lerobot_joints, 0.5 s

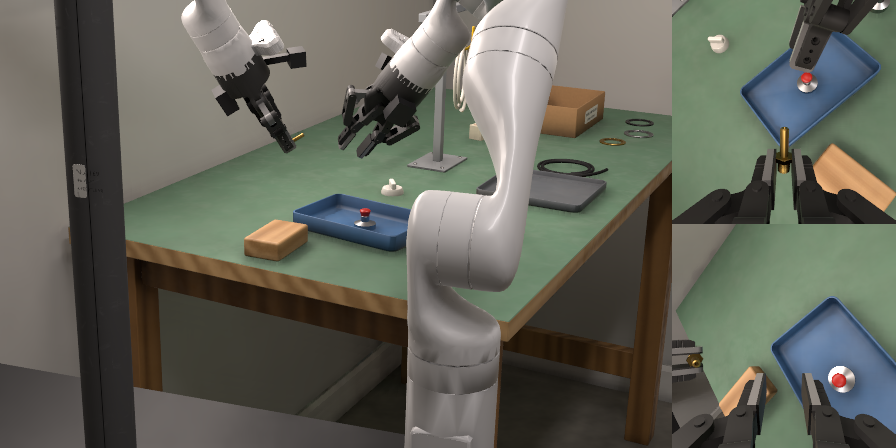R joints -1 46 -23 70 -24 52 32, 659 -38 153, 10 61 -79, 56 -69 -46, 28. L joints 17 27 -5 98 -18 25 52, 609 70 162, 42 -34 -84, -81 -56 -18, 12. Camera -950 -544 591, 90 30 -32, 32 -95 1
{"right_j1.pos": -1.0, "right_j2.pos": 46.2, "right_j3.pos": -22.8, "right_j4.pos": 70.4, "right_j5.pos": -23.5, "right_j6.pos": 52.4, "right_j7.pos": 31.7, "right_grip.pos": 33, "left_j1.pos": 16.5, "left_j2.pos": 26.8, "left_j3.pos": -5.2, "left_j4.pos": 98.2, "left_j5.pos": -18.1, "left_j6.pos": 24.8, "left_j7.pos": 52.4, "left_grip.pos": 14}

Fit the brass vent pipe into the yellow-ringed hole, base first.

{"right_j1.pos": -10.5, "right_j2.pos": 53.3, "right_j3.pos": -33.0, "right_j4.pos": 69.0, "right_j5.pos": -36.0, "right_j6.pos": 59.3, "right_j7.pos": 36.5, "right_grip.pos": 33, "left_j1.pos": 16.5, "left_j2.pos": 26.8, "left_j3.pos": -5.1, "left_j4.pos": 98.1, "left_j5.pos": -18.1, "left_j6.pos": 24.9, "left_j7.pos": 52.4, "left_grip.pos": 0}
